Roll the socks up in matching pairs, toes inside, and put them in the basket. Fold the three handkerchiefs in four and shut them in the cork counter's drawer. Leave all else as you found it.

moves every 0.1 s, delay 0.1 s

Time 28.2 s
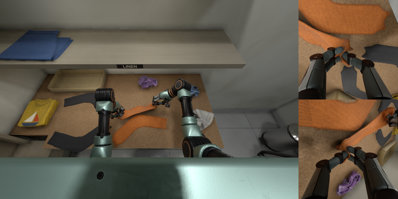C558 R508669349437578501422437501000t500491645i512504646m488503646e547626270 L447669326500600500430501428000t500493641i512481645m488480645e449631249 E500558

R494494488500499506500 L496495491
L499497496
L500499499
hold
hold
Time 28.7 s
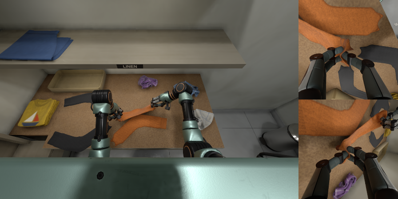C558 R506668345432573500427432501000t500491645i512504646m488503646e547627265 L446668323500600500430500428000t500493641i512481645m488480645e448631246 E500558

hold
R500499499
hold
R499500500
hold
hold
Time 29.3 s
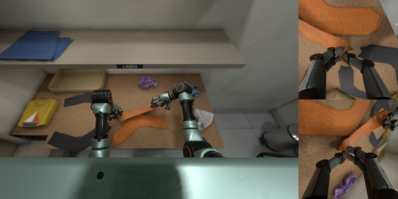C558 R506668345432573500427432501000t500491645i512504646m488503646e547627266 L446668323500600500430500428000t500493641i512481645m488480645e448631246 E500558

hold
R502499493 L502499492500500499500
R504499486500501499500 L503500486500500497500
R504500482499501498500 L503501483500500496500
R504500482499501498500 L503500483500500496500
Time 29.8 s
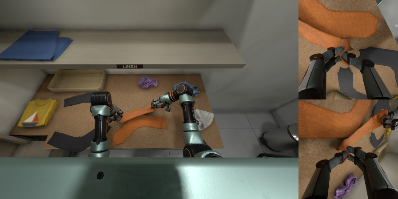C558 R507668341433574500426433502000t500491645i512504646m488503646e547628261 L447668319504600500430503428000t500493641i512481645m488480645e447632242 E500558

R504501483499501498500 L503500483500500496500
R504502484499501498500 L503502484500500496500
R503505486499501499500 L503505486500500496500
R503509487499501499500 L503509487500500497500
R504511487499501498500 L504511487500500498500
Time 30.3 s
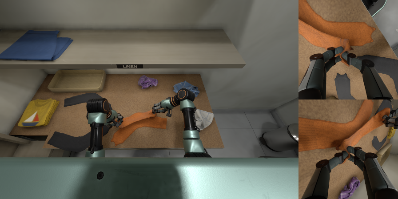C558 R508670334435576500424435504000t500491645i512504646m488503646e547630255 L448670312510600500431507428000t500493641i512481645m488480645e444632236 E500558

R504511487499501498500 L504511487500500498500
R503511487499501499500 L504512487500500497500
R503511488499502499500 L503512488
R503511490499502498500 L503511489
R502510491499501498500 L502511490500500499500
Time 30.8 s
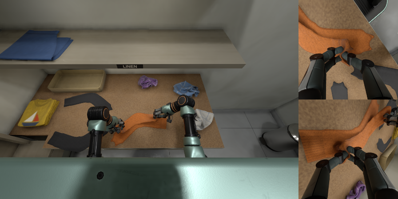C558 R510676328437578500423437508000t500491645i512504646m488503646e547631249 L450676306514599500431509428000t500493641i512481645m488480645e444631228 E500558

R502510492499501498500 L502511492
R502511492 L502511492
R502510493499501498500 L503511492
R502510493499501498500 L502511492
R501508494 L501510494
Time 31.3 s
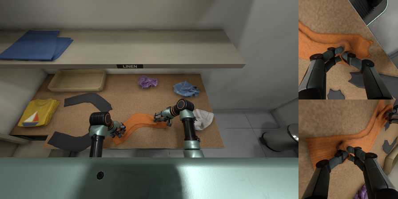C558 R511682325440580500421440510000t500491645i512504646m488503646e547631245 L451683302515599500431510428000t500493641i512481645m488480645e444630223 E500558

R501506496 L500507497
R502505497 L500507498
R502505497 L500506498
L500504498
hold
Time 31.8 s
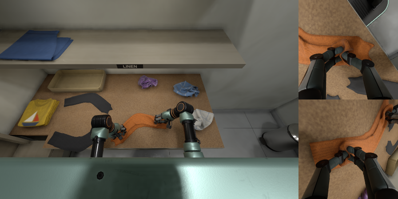C558 R512686323440580500420441510000t500491645i512504646m488503646e547631244 L451687301514599500431510428000t500493641i512481645m488480645e445630221 E500558

hold
hold
R501499497500500499500 L500499496
R502500495500501497500 L500499493
R503500494500501497500 L500499492
R503499495500500497500 L500499493
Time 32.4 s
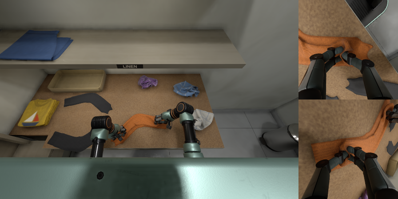C558 R512686322442581500419442511000t500491645i512504646m488503646e546631242 L451687299514599500431510428000t500493641i512481645m488480645e444629219 E500558

R503499497 L500499495
hold
hold
R500499499
hold
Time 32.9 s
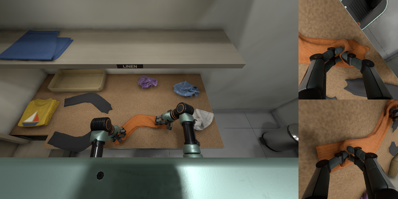C558 R513686321444583500418444511000t500491645i512504646m488503646e546631241 L451687297514599500431510428000t500493641i512481645m488480645e444629218 E500558

R500499499500500499500t500519489i500486492m500487492 L499499498t500491493i500514495m500511496
R502499499t500501497i500504498m500504498 Lt500511502i500503499m500501499
R503498499500500499500t500482500i500522500m500523500 L498499497t500531505i500491501m500491501
R503498499500500498500t500476501m500521501 L498499497t500535505i500486502m500487502
R503498499t500476502i500524501m500525501 L498500497t500529503
